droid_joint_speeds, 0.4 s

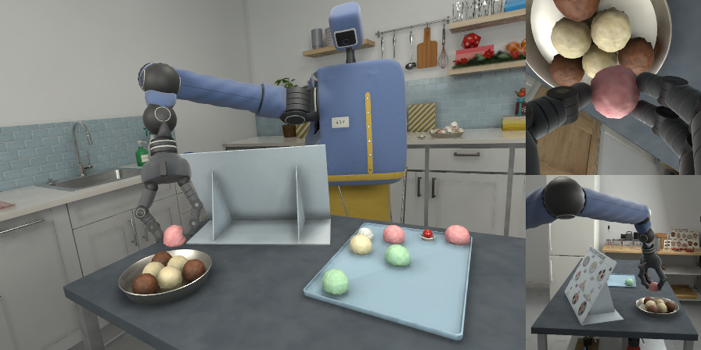R joints 120 58 -121 102 -63 8 19, 833 -421 121, 29 14 -95, -43 90 1, 40, tips 0 -32 176, 15 30 178, -15 30 178. Torso joints 627. Camera 1425 -33 371, -94 -26 -20, -25 96 -9

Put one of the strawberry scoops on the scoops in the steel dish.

[-0.07, 0.01, 0.00, 0.01, 0.05, -0.05, 0.00, 0.83, 0.000, 0.000, 0.000, 0.000, 0.000, 0.000, 0.000, 0.000, 0.000, 0.000]
